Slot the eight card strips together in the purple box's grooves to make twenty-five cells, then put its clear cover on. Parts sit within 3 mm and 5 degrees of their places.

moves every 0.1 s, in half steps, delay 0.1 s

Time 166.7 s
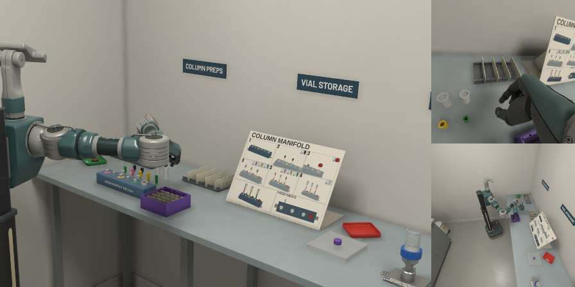C515 R454665786491594533598503519002t515534624i516559626m506544574r490541565l479539559e452616689

R482498621502540498500r500500501e486458665
R488498619502538498500e470472658
R490498620500536498500
R494498620500536498500
R494498618500536498500
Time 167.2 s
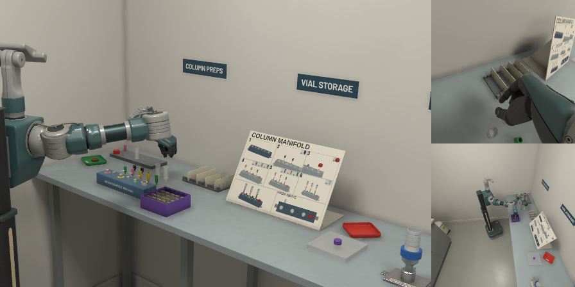C515 R452665819505594534598501482002t515534624i516559626m506544574r490540566l479539559e443609731

R495498608500532498500
R497500594500528498500
R497498568500522500500
R498498542500514500500
R500498518
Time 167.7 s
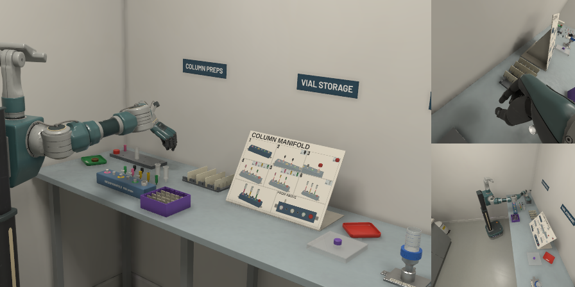C515 R452665845514594530590500457002t515534624i516559626m506544574r490540566l479539559e423612758

R500498504
R498496498502500498500
R498498498
hold
hold
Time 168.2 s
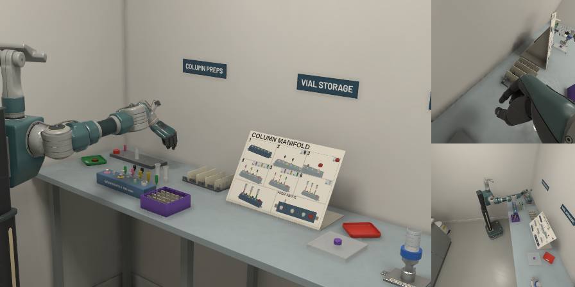C515 R452665846515594531590500456002t515534624i516559626m506544574r490540566l479539559e422613759

hold
R496496496
hold
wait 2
B501501495
R496498498 B503504482
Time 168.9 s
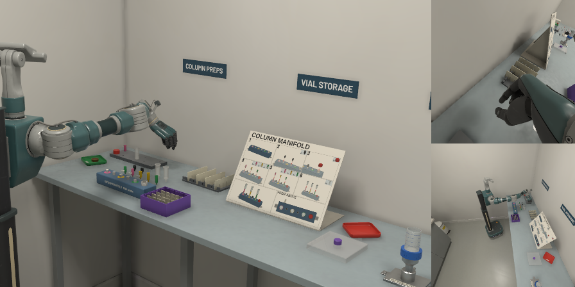C515 R452664845515594531590500456002t515534624i516559626m506544574r490540566l479539559e423613758

B507508463
B511512448
B513514440
B513514441
B511511449
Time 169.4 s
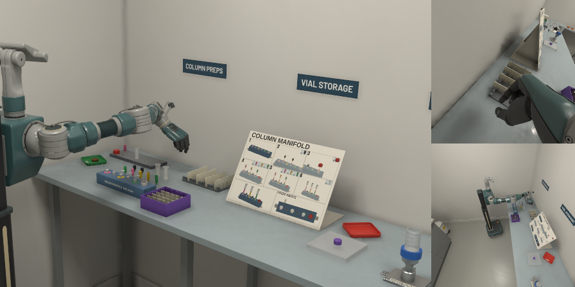C515 R472664828520594528581500442002t515534624i516559626m506544574r490540566l479539559e429613746

B508508463
B504504481
hold
hold
hold
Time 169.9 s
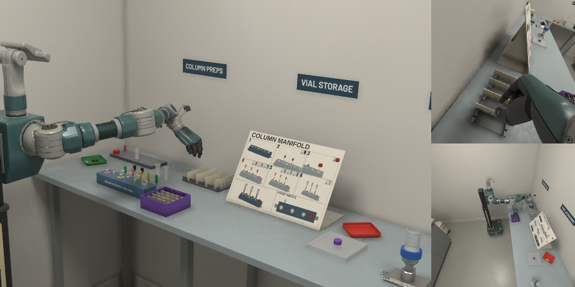C515 R483664818522594526576500435002t515534624i516559626m506544574r490540566l479539559e432612741

hold
R500518498
R502538498
R504556496
R504564496
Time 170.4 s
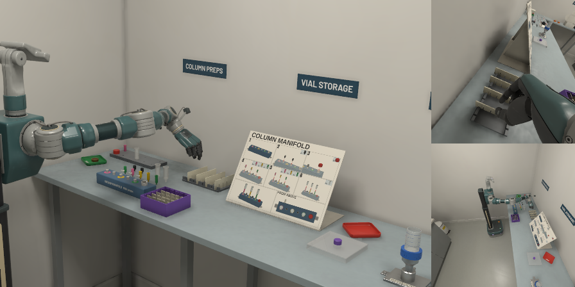C515 R483670818522594526576500435002t515534624i516559626m506544574r490540566l479539559e432616742

R502556496
R498538498
R496518498
hold
hold
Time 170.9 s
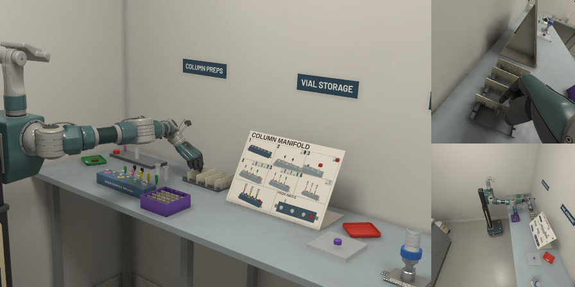C515 R484681817522594526576500435002t515534624i516559626m506544574r490540566l479539559e431621742

R496498500
hold
Rt500505500i501494500
hold
Rt500505500i501493499
Rt500505500
Rt500502499
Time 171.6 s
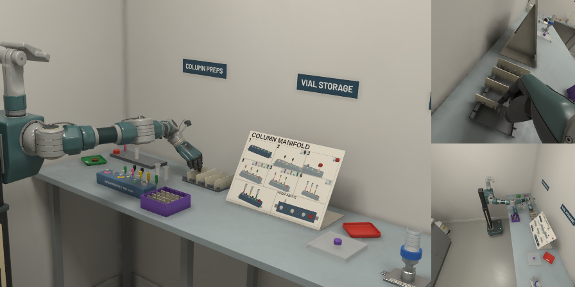C515 R484681817522594526576500435000t515539625i516553626m506544574r490540566l479539559e431621743

Rt500505498i501494498m500500499r500500499l500500499
R498488498i501493498m501500497r500500497l500500497
R496472498t501506498i501493498
R496452500m500500497r500500497l500500497
R496434500m500500497r500500497
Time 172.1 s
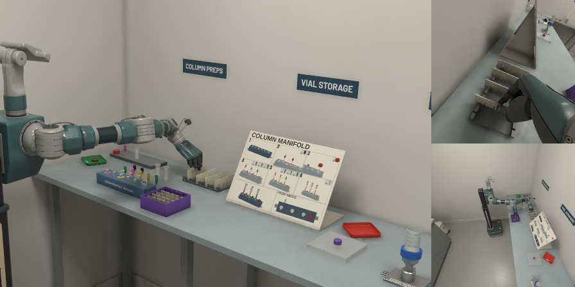C515 R484677817522594526576500435000t515539624i517552626m507544571r490540563l479539557e432618742

R494426483m500500497r500500497l500501498
R488426457500502500500
R481444424498504502500m500500498r500501498l500501499
R474472395
R470492378498504502500
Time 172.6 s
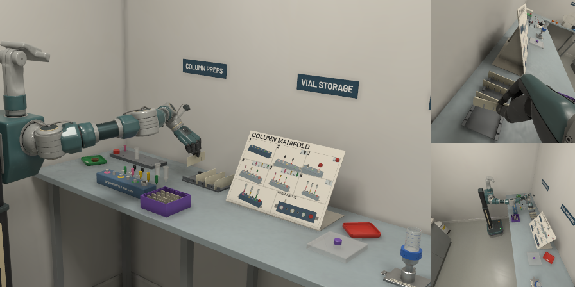C515 R481661806522594525575500433000t515539624i517552626m506544567r490541559l478540554e440609725

R469500372498504502500
R467500372498504504500
R467500372498504504500
R469500372498504504500
R469500372496504502500
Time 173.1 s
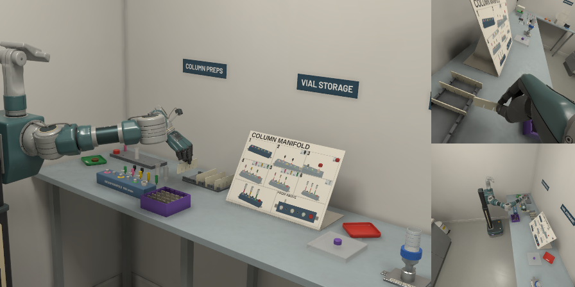C515 R473661772522595524572501431000t515539624i517552626m506544567r490541559l478540554e446610693

R469500372496504502500
R468500374498504504500
R468504378498504504500
R471512389496504502500
R478520415498504502500
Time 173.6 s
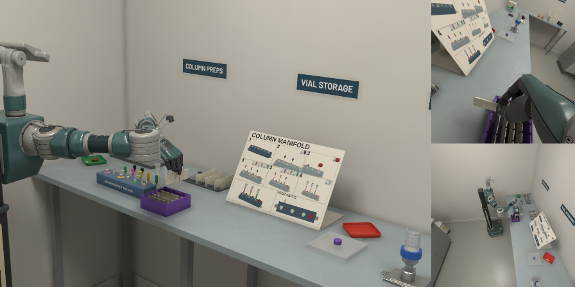C515 R465661738520596521570501429000t515539624i517552626m506544567r490541559l478540554e441616662

R487528450
R492526477
hold
R496502498498500500500
hold
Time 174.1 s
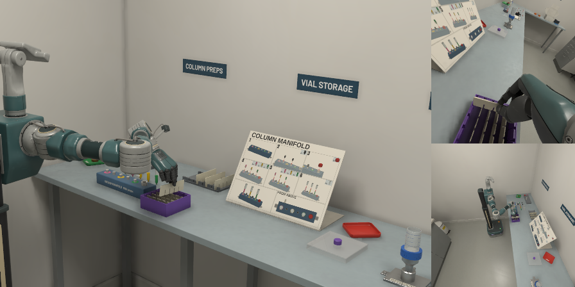C515 R463667728520596520569501428000t515539624i517552626m506544567r490541559l478540554e438619656

hold
hold
hold
R498498504
hold
hold
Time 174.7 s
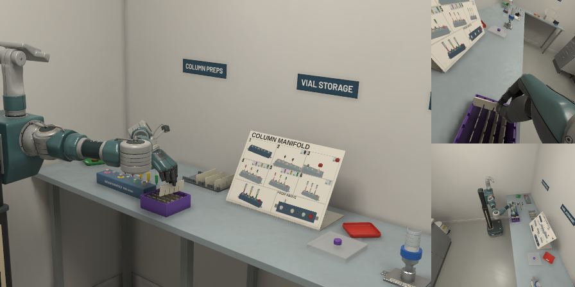C515 R463667729520596520569500428000t515539624i517552626m506544567r490541559l478540554e439619656

hold
R498506500496500496500
R498512500493500491500
R498510502493498491500
R498506500497500494500
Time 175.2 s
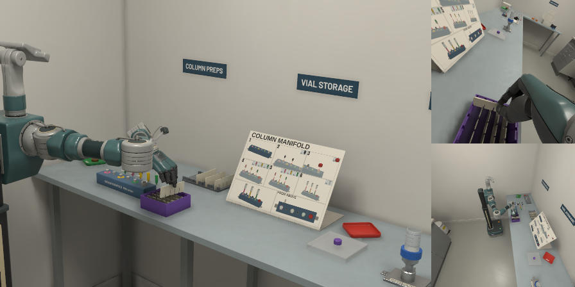C515 R463668729524596516570495428000t515539624i517552626m506544567r490541559l478540554e439619658

R498508498498500498500
R496512500
R500510502
R502506504500500498500
R500508502504500496500
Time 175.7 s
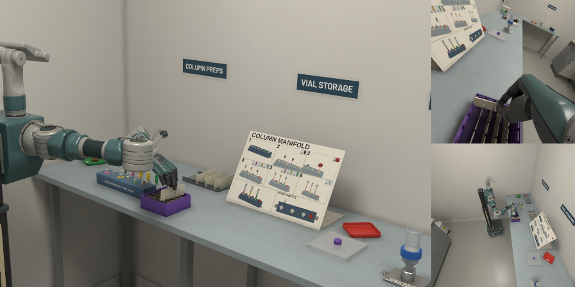C515 R464671729525596515569493428000t515539624i517552626m506544567r490541559l478540554e440619659

R494512497509500493500
hold
hold
hold
R496514500502500498500
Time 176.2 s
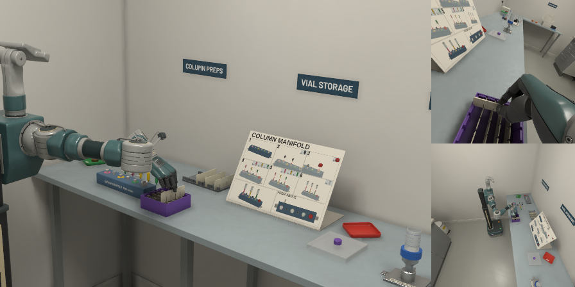C515 R463673729528594519569494428000t515539624i517552626m506544567r490541559l478540554e439620658

R494528497504500496500
R496536496
R496534498
R496528500
R498520500
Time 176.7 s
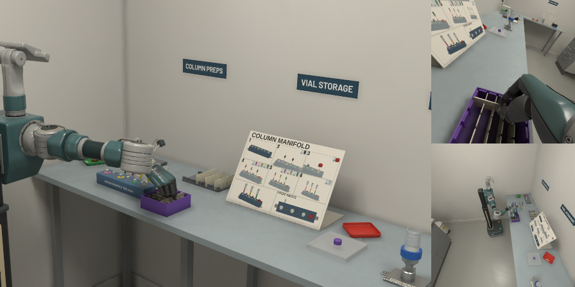C515 R463681729529593521569494428000t515539624i517552626m506544567r490541559l478540554e440621658

R498510500
hold
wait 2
R498498500t500503499i500497499
R498496500t500499500i500499500
R498488500i500501500
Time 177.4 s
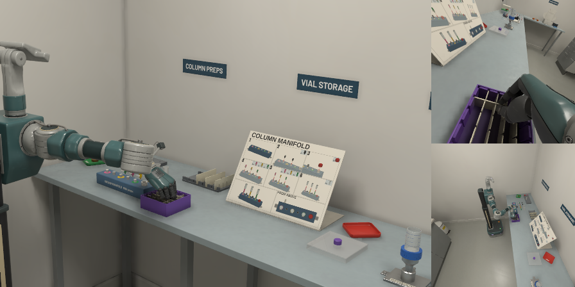C515 R463683729529593521569494428000t515539624i516552626m506544567r490541559l478540554e440621658

R496478500t500499500i500502500
R496466500t501498500i500503500
R498454502t500498500i499505500
R503442512t500496499i498512500m500500503r500500502l500500502
R509440531t500497500i498511500m500500505r500498503e508482521
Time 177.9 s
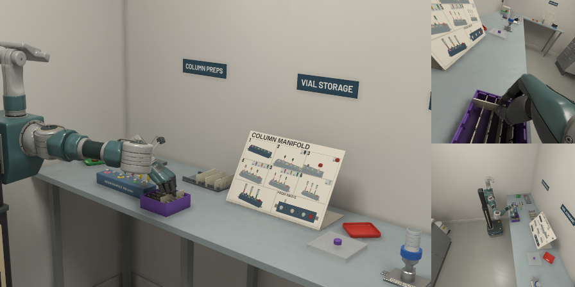C515 R463672730529593521569494428000t515535624i516555627m506544567r490541560l478540554e439620658

R523456569502498502500t500499500i500505499m500500505r500498503e521474556
R536478602502496502500i500500499m500499503r500499503l500500502e529468589
R542490619502496502500m500500502
R542496621502496502500i500499500m500500502r500500502l500500502
R540500619r500501503l501499502
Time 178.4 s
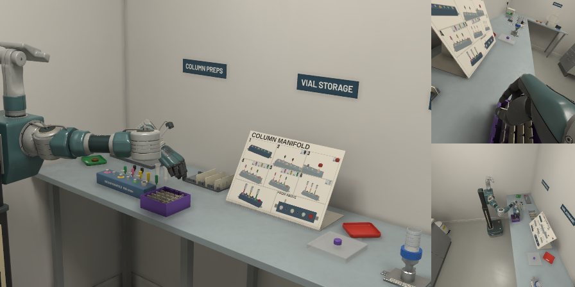C515 R472666753527594522571496430003t515534624i516560625m507543573r490539564l478540557e446613682

R542498619502496500500l501499502
R542498621502494502500
R542500621
R542500621504496500500
R542504619504496500500
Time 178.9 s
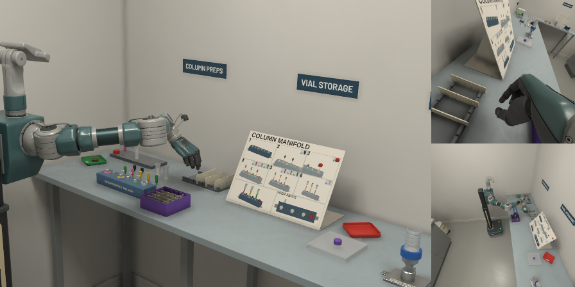C515 R485666786524594524573498432003t515534624i516559625m507543574r490540566l479539559e444611713

R538516606502496500500
R531528588502496500500
R521536554
R510536523
R502522504
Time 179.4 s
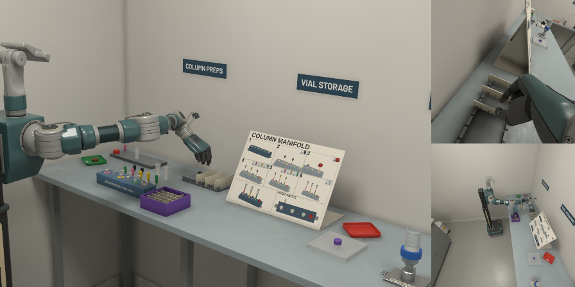C515 R493672809522594526575500434003t515534624i516559625m507543574r490540566l479539559e436617735

R498508498
hold
hold
R498512498
R498526498
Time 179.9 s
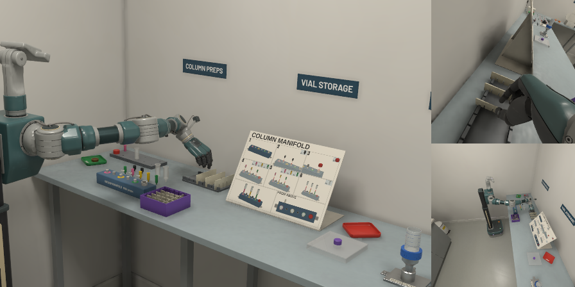C515 R494674809523594526575500434003t515534624i516559625m507543574r490540566l479539559e436618735

R496530498
R496526498
R496514498
hold
hold
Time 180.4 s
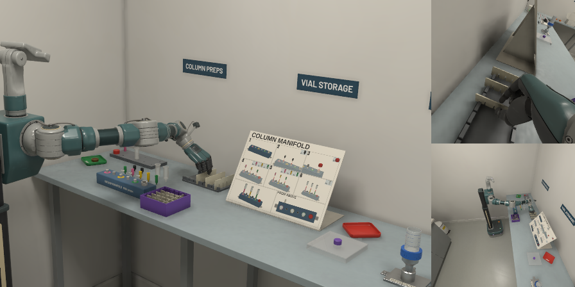C515 R494681809523594526575500434003t515534624i516559625m507543574r490540566l479539559e436621736

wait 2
Rt500505500i500495500
hold
Rt500505500i501495500
Rt500505500i501495500
Rt500504500i501496500
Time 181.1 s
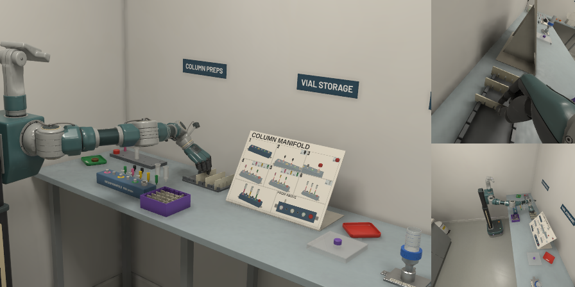C515 R494681809523594526575500434000t515539625i516554626m507543574r490540566l479539559e436621736

Rt500502499i500497499
R498490500t501505498i501494497m500500497r500500497l500500498
R498474500
R496452500t501510497i501495498m500500497r500500497l500500497
R496432500500498500500t500510498m500500497r500500497
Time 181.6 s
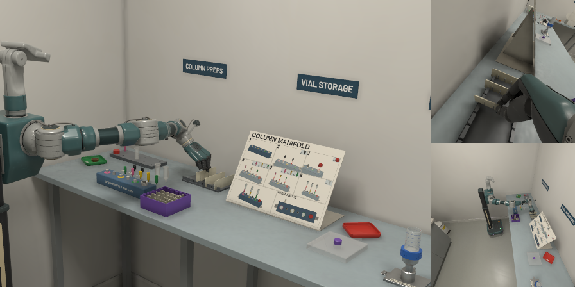C515 R494674809523594526575500434000t515538625i517550625m507544571r491540563l479539557e436619735

R491426485m500500497l500500498
R481428464500502502500t501510497m500500497r499500497l500501498
R468446435e529460433
R457472409498504502500e533472409
R450492393m500501499r500501499l500500499
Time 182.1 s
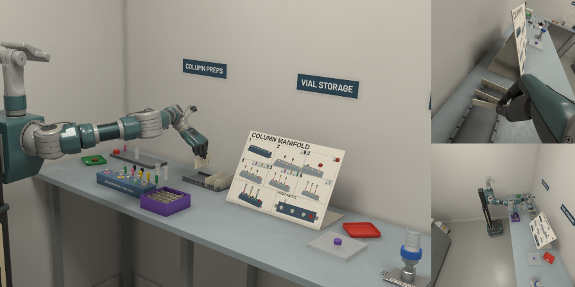C515 R488661796522594525575500433000t515538625i517550625m507544567r490540560l478540554e442609720

R447498390496504502500
R447498388
R447500390498504504500
R447500388498504504500
R447500388496504504500
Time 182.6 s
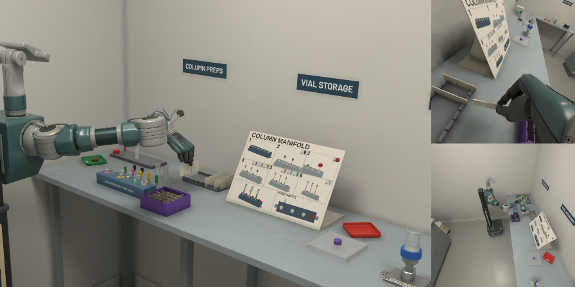C515 R474661766521595523573501431000t515538625i517550625m507544567r490541559l478540554e446610691

R447500388496504502500
R447500390496504502500t502510497i500497499
R448506396498504502500
R455514407498504504500
R467524430
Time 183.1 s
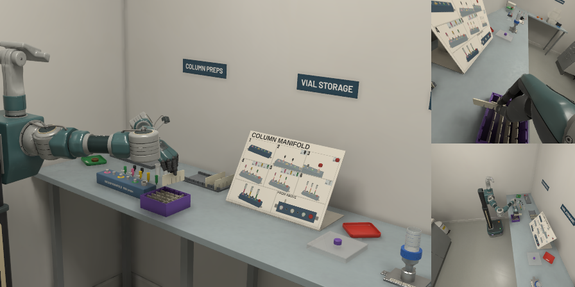C515 R460663736520596521570501429000t515539625i517551625m507544567r490541559l478540554e442616666

R480530460498502502500
R490526483
hold
hold
hold
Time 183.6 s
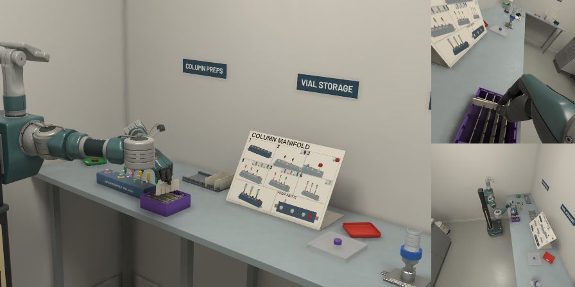C515 R458667733520596520570500428000t515539625i517551625m507544567r490541559l478540554e441618661

R498502498504502502500
R498508498508504505500
R498506498508504505500
R498504500
R498508500
R498514500
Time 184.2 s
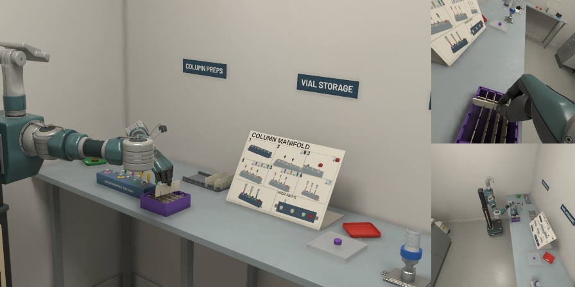C515 R458669733518596524568506427000t515539625i517551625m507544567r490541559l478540554e440618659

R500510502
R500504504502500500500
R498508502504500496500
R494512495507500495500
R494508495506500497500
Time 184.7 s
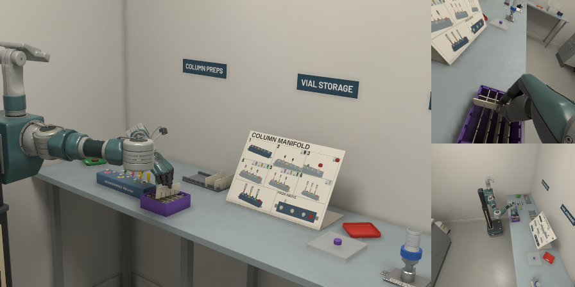C515 R459672733519595525568506427000t515539625i517551626m507544567r490541559l478540554e440619658

hold
hold
R496514500502500496500
R494528497505500494500
R494536497
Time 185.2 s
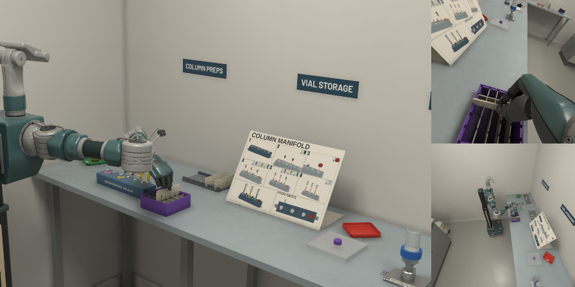C515 R458675733521593529568507427000t515539625i517551626m507544567r490541559l478540554e439620657

R496536498
R498530500
R498518500
R496508500
hold
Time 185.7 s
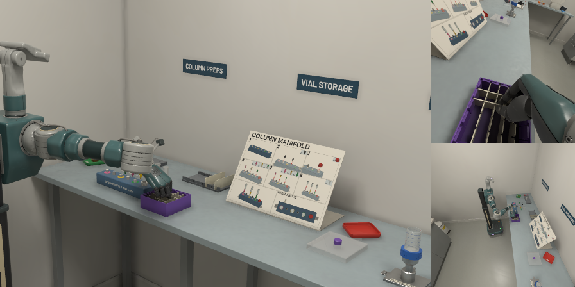C515 R458682733522593529568507427000t515539625i517552626m507544567r490541559l478540554e439621658

hold
hold
R498498500t501505499i500498500
R498496500t499500500i500501500
R498488500t500499500
R498478500t500498500i500501500
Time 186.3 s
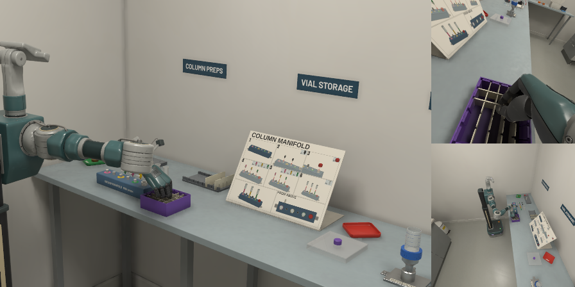C515 R458682733522593529568507427000t514538625i516554626m507544567r490541559l478540554e439621658

R496466500t501497500i500501500
R498456502t501497500i500502500
R505446511t500495500i499506500m500499503r500500502l500500502
R516442526t500498500m500499505r500501503
R534456558498498498500m500500502r500500504e519476550
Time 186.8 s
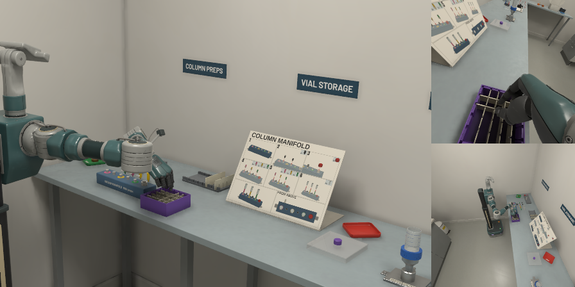C515 R460669735522593530568507427002t515534625i516558626m507544570r490541561l478540555e440619659

R554476586498496498500i500501500m500500502r500500503l500500502e526468579
R564490603498494498500m500500502e525468591
R566496603498494498500t500500499r500500502e520480599
R564498603496496498500m500500502l501500501e514482598
R564500603498496498500m500500502l501500501
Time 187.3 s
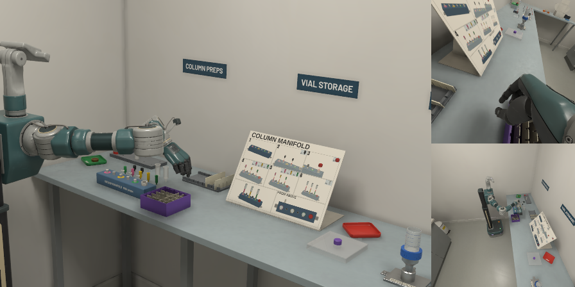C515 R477667761522594527571504430002t515534624i516559626m507544573r490541565l478540557e446611684

R566498605498494498500r500499501
R566500603498494498500l500499501
R564502603498496496500
R562504601498496496500
R557516590498496498500l501500501
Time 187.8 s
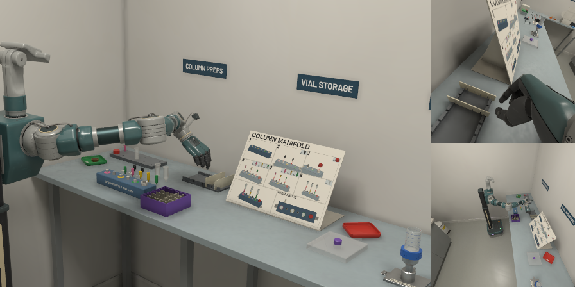C515 R496667789522594526574501433003t515534624i516559626m507544574r490540566l478539559e444611714

R547530573498496498500
R528536545
R512536519
R502522502
R498508498
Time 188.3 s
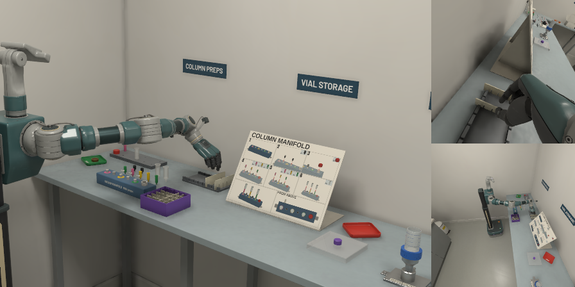C515 R503674801522594525575500434003t515534624i516559626m507544574r490540566l479539559e439617730

hold
hold
R496512500
R496524500
R498530498
